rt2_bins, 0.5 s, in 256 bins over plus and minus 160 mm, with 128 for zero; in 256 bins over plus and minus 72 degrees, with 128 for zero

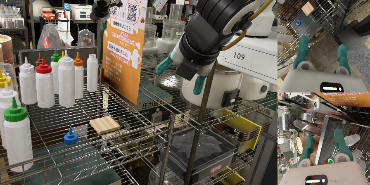R 216 -782 318, -29 -72 -63, -46 68 -57, 48. L 364 -106 325, -24 -55 -80, -60 73 -33, 72. Camera 721 236 500, -55 -73 -41, -82 56 9

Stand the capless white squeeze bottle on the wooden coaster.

0 202 117 111 135 144 194 85 128 128 128 128 128 128 0
